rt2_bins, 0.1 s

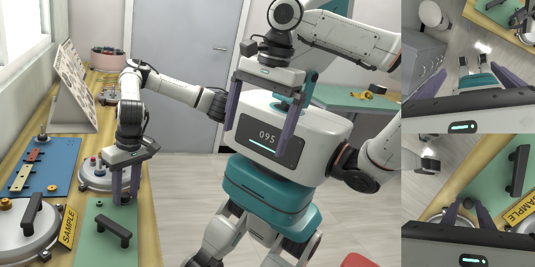R 437 -232 826, 0 0 -100, 100 0 0, 44. L 303 36 1103, 0 0 -100, 0 -100 0, 128. Base. Camera 839 305 1360, -72 -56 -42, -66 73 16

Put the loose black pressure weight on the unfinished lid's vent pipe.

0 128 128 128 128 128 128 205 128 128 128 128 128 128 0 128 128 128
